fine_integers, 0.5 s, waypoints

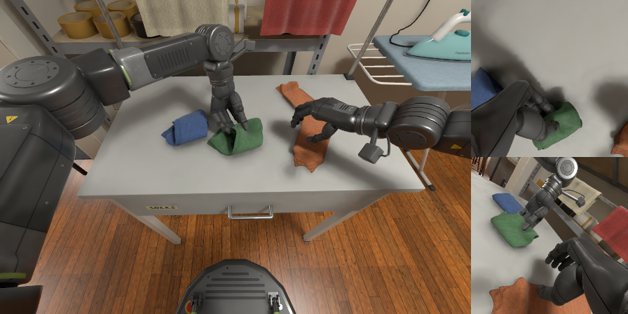R 497 -184 879, 28 28 -92, 65 65 39, 40, tips 15 19 125, 21 74 125, 4 75 125, -13 75 122, -27 77 109. L 533 -23 856, -61 -50 -61, -48 -38 79, 4, tips 15 -31 125, 21 -51 126, 2 -50 126, -12 -48 122, -27 -49 109. Base. Head 0 46. Camera 156 -2 1250, 57 0 -82, 0 -100 0
49713,-18428,87870,11188,27152,5497,4043,1478,1905,12453,2117,7437,12539,387,7458,12505,-1260,7473,12168,-2740,7687,10947,53327,-2287,85609,20529,-9793,-4754,435,1473,-3116,12531,2088,-5127,12593,162,-4975,12567,-1242,-4750,12173,-2727,-4879,10873,0,0,0,-14,7974

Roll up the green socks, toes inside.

49725,-18426,87863,11188,27154,5495,4042,1456,1950,12396,2111,7466,12504,389,7472,12507,-1225,7525,12137,-2702,7724,10941,53091,-1566,86778,21323,-9183,-4227,0,2015,-7134,10605,1895,-2881,11553,484,-3855,11972,-1293,-4647,12188,-2717,-4876,10874,4,1,-2,-14,7971
